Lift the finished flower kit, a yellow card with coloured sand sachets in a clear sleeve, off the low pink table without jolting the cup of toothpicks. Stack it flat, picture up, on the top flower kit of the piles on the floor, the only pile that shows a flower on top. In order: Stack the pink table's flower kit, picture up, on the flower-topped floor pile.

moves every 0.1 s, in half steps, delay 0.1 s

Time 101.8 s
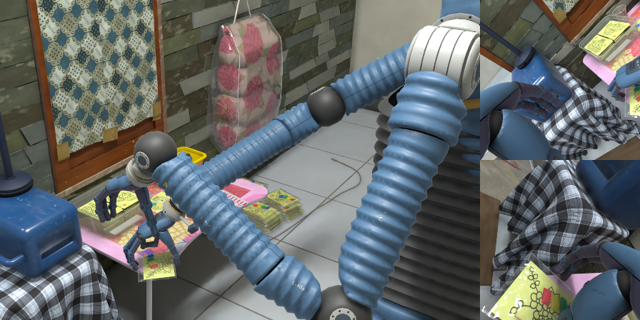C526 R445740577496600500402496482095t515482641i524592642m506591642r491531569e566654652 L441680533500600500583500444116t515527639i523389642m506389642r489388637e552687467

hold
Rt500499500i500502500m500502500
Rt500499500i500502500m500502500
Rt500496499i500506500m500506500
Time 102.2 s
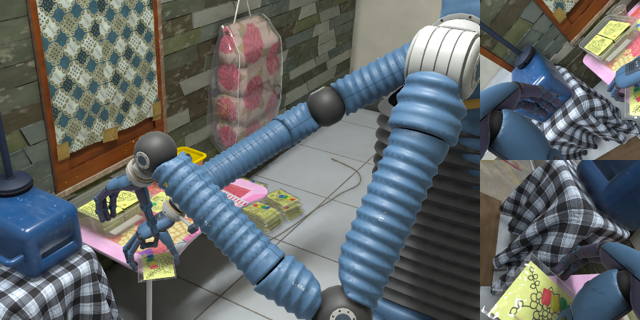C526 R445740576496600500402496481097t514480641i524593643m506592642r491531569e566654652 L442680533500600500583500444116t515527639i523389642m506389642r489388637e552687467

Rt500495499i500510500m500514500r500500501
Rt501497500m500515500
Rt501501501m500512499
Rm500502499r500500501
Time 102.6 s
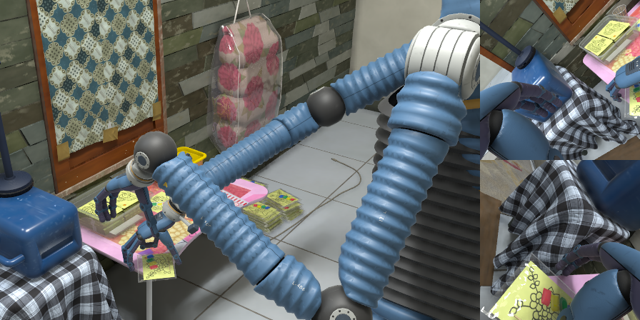C526 R445740576496600500402496481114t514475640i524602643m506605642r491531569e566654652 L441680533500600500583500444116t515527639i523389642m506389642r489388637e552687467

Rt500503501m500496500
hold
hold
R504496493
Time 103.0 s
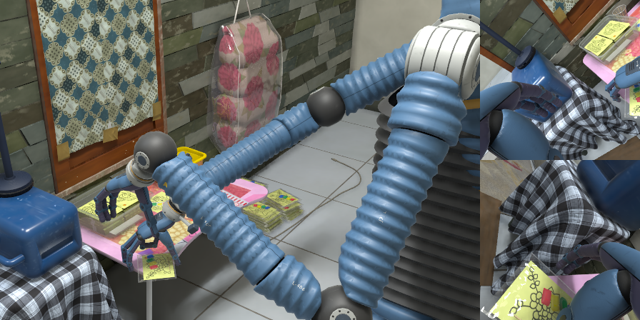C526 R445740576497600500402496481111t515479641i524603643m506606642r491531570e566654652 L441680533500600500583500444116t515527639i523389642m506389642r489388637e552687467

R507496482m500499500
R510494476
R510494479
R507496484e497498486
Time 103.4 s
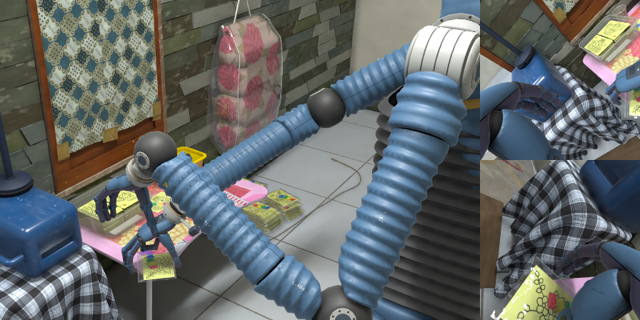C526 R446740573496600500402496481110t515479641i524603643m506604642r491531570e566655651 L441680533500600500583500444116t515527639i523389642m506389642r489388637e552687467

hold
R501494499
hold
hold
R504498499500500497500
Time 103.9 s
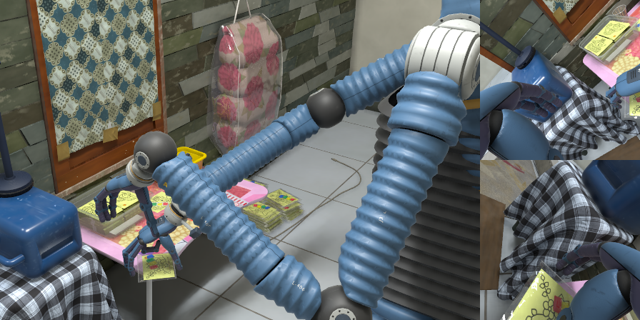C526 R446740571496600500402496481110t515479641i524603643m506604642r491531570e565654650 L441680533500600500583500444116t515527639i523389642m506389642r489388637e552687467

R507500496500500494500t500502501i500499500m500498500
R506500494501500496500t500506500i500496500m500495500
Rt500509501i500492500m500492500
Rt500508502i500490500m500490500
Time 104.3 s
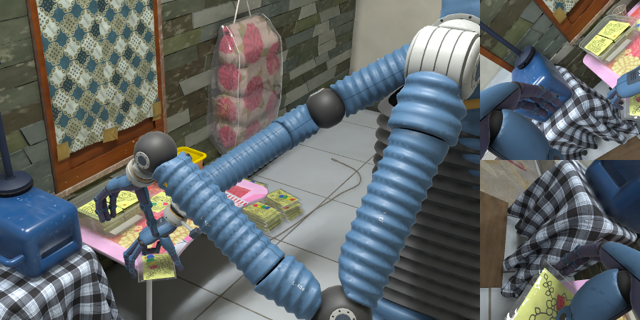C526 R447741571499600500402499481107t515480641i524602643m506602642r491531570e565654649 L441680533500600500583500444116t515527639i523389642m506389642r489388637e552687467

Rt500510499i500490500m500489500
R501494501t500505502i500501500m501500500
Rt500509503i500502500m500501500r500501497
Rt500510504r500500496
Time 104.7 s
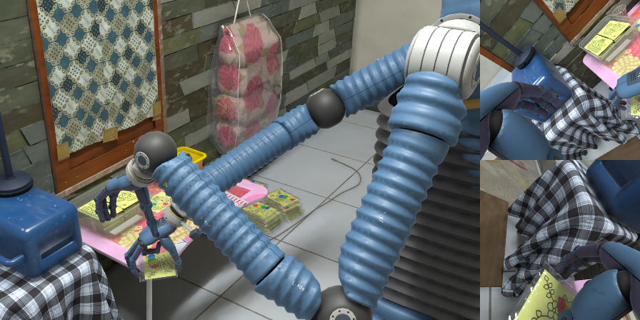C526 R447741571499600500402499481095t515485642i524595642m506595642r491531570e565654649 L441680533500600500583500444116t515527639i523389642m506389642r489388637e552687467

Rt500508502i499498500m499497500r500500496
R503488500t500506501i499496500r500501496
R501478501
R503464506r500501497
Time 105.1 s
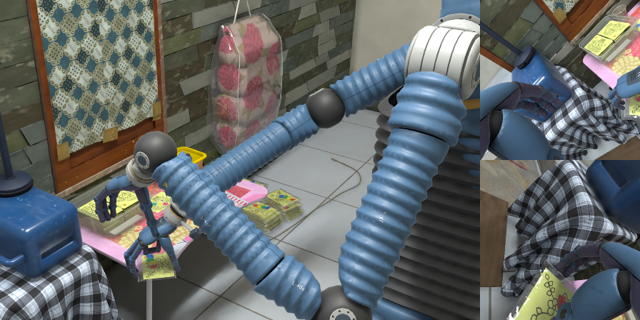C526 R448740571499600500402499481095t515488644i523599642m506599642r491532565e565654649 L441680533500600500583500444116t515527639i523389642m506389642r489388637e552688467

R506456511
R511452528
R516452544e506484554
R520454551r500501499e508484559
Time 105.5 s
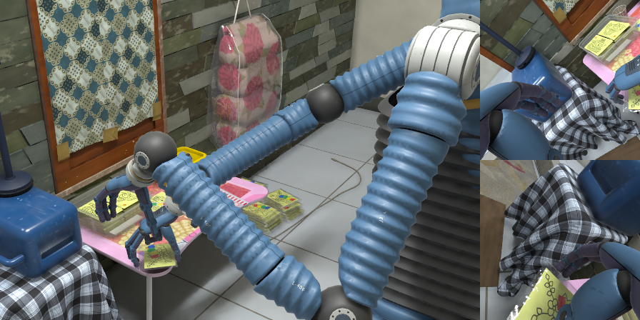C526 R449732574499600500402499481095t515488644i523598642m506598642r491533563e565652656 L441680533500600500583500444116t515527639i523389642m506389642r489388637e552687467

R521456550e510488555
R517464542e510490544
R513472533
R507482518
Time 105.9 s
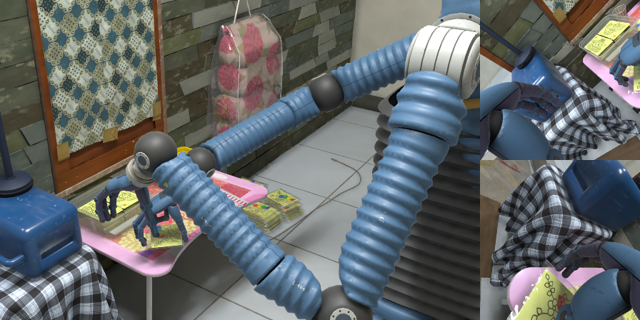C526 R452724584499600500402499481095t515488644i523598642m506598642r491534562e568649669 L442680533500600500583500444116t515527639i523389642m506389642r489388637e552687467

hold
R501496501
hold
R501494504
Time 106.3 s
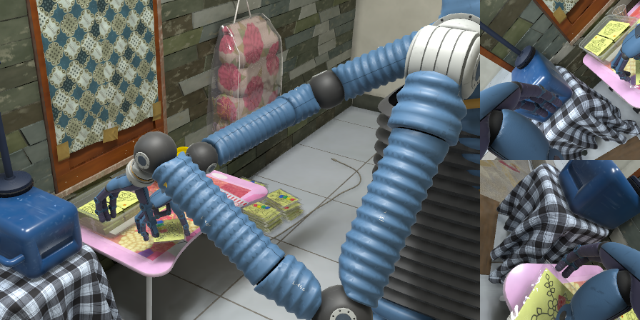C526 R453722586499600500402499481095t515488644i523598642m506598642r491534562e569648672 L441680533500600500583500444116t515527639i523389642m506389642r489388637e552687467

R504492521
R507490544
R511486568e517492548
R515482583500498500500e524486564
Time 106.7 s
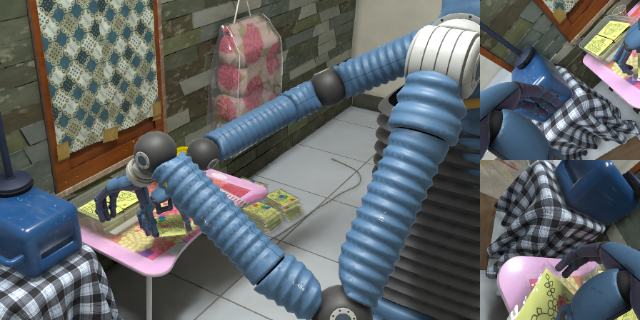C526 R454721593499600500402499481095t515488644i523598642m506598642r491534562e570648676 L441680533500600500583500444116t515527639i523389642m506389642r489388637e552687467

R523482599500494500500e532486575
R530484603499492499500e540486579
R534484605499492499500e545482579
R538486603500492500500e549482578
